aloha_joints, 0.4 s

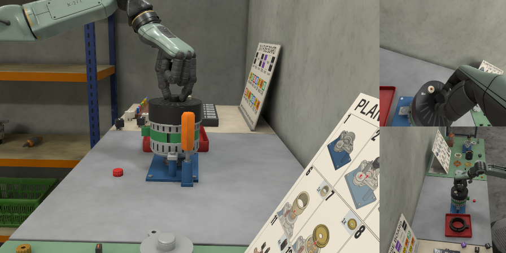R joints 12 11 98 -25 -83 44, 603 -180 188, 1 2 -100, 53 -85 -2, 13, tips 20 34 148, 21 77 149, 9 54 75, -13 51 68. Torso joints 817. Base. Camera 237 -950 323, 45 86 -25, 89 -46 2
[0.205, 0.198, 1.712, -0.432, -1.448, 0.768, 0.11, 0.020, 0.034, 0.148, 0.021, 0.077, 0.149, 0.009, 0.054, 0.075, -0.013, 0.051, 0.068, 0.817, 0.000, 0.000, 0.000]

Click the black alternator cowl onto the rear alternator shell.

[0.206, 0.201, 1.726, -0.428, -1.474, 0.757, 0.00, 0.022, 0.058, 0.140, 0.024, 0.053, 0.141, 0.009, 0.053, 0.076, -0.013, 0.050, 0.068, 0.817, 0.000, 0.000, 0.000]
